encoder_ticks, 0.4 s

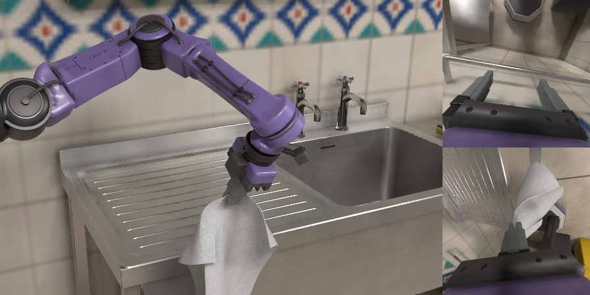R joints 149 65 -128 95 -159 128 -122, -93 -598 182, 48 17 -86, -87 0 -49, 2. L joints 137 -7 41 56 11 -104 70, 552 -6 351, 0 0 -100, 0 100 0, 94. Torso joints 839. Camera -1068 -110 683, 85 -40 -34, -43 -90 0
3742,2783,587,3126,240,3509,656,2,3609,1966,2515,2683,2169,860,2849,94,839

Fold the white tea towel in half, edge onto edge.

3524,2647,790,3354,338,3234,797,4,3610,1966,2515,2683,2169,860,2849,94,839
